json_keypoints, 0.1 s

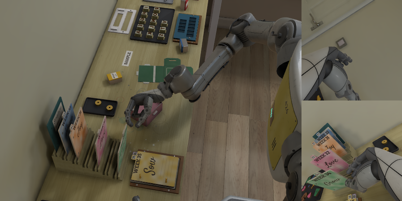R 545 -124 112, 15 92 -37, 95 -24 -21, 12, tips 16 37 135, 26 65 136, 7 65 135, -11 43 72. L 486 331 371, 79 -60 12, -61 -79 -2, 104, tips 9 10 133, 25 -112 135, 6 -113 135, -11 -113 131. Base. Camera 360 665 1176, 10 -64 -76, -98 -17 1
{"right": {"points": [527.6, -234.5, 157.0, 530.0, -120.6, 115.9, 560.4, -128.2, 109.0], "thumb": [16.2, 36.5, 134.5], "index": [25.8, 64.8, 135.5], "middle": [7.0, 64.9, 135.0], "ring": [-10.6, 43.4, 71.6]}, "left": {"points": [391.4, 403.2, 356.3, 448.4, 281.6, 370.0, 523.5, 379.8, 372.0], "thumb": [8.8, 9.9, 133.1], "index": [24.9, -112.5, 134.8], "middle": [6.5, -112.5, 135.3], "ring": [-11.4, -113.2, 131.3]}, "base": [0.0, 0.0, 0.000]}

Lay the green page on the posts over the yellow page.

{"right": {"points": [535.0, -235.5, 146.8, 539.4, -119.8, 111.4, 570.6, -126.1, 109.1], "thumb": [16.3, 37.2, 133.7], "index": [25.9, 64.4, 135.4], "middle": [6.9, 64.6, 135.0]}, "left": {"points": [391.6, 403.4, 356.0, 448.6, 281.8, 369.8, 523.6, 380.1, 371.9]}, "base": [-0.2, 0.0, 0.000]}
